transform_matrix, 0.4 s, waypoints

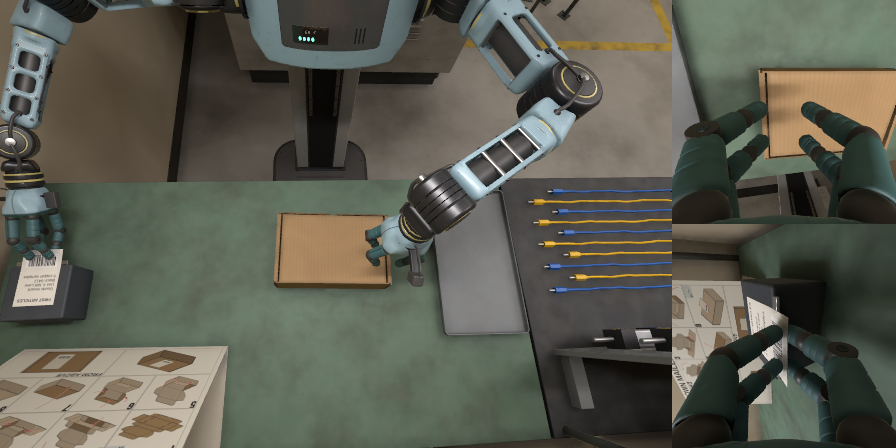R 481 -609 80, 85 2 -53, -53 -1 -85, 0, tips 19 -8 131, 19 6 132, -19 6 132, -19 -9 132. L 524 100 169, 8 -12 -99, -5 -99 12, 30, tips 19 23 131, 19 -23 131, -19 -23 131, -19 23 131. Base. Camera 667 -48 795, -31 7 -95, 4 100 6
right matrix: 0.020 -0.528 0.849 0.481 -1.000 -0.011 0.017 -0.609 0.001 -0.849 -0.528 0.080; gripper: 0.000; thumb: 0.019 -0.008 0.131; index: 0.019 0.006 0.132; middle: -0.019 0.006 0.132; ring: -0.019 -0.009 0.132
left matrix: 0.995 -0.047 0.085 0.524 -0.037 -0.992 -0.123 0.100 0.090 0.119 -0.989 0.169; gripper: 0.030; thumb: 0.019 0.023 0.131; index: 0.019 -0.023 0.131; middle: -0.019 -0.023 0.131; ring: -0.019 0.023 0.131
base: 0.000 0.000 0.000

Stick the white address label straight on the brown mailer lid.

right matrix: 0.021 -0.529 0.849 0.481 -1.000 -0.011 0.017 -0.608 0.000 -0.849 -0.529 0.080; thumb: 0.019 0.007 0.122; index: 0.019 -0.016 0.118; middle: -0.019 -0.017 0.118; ring: -0.019 0.015 0.118
left matrix: 0.995 -0.047 0.085 0.524 -0.037 -0.992 -0.123 0.099 0.090 0.120 -0.989 0.169; gripper: 0.029; index: 0.019 -0.022 0.131; middle: -0.019 -0.022 0.131
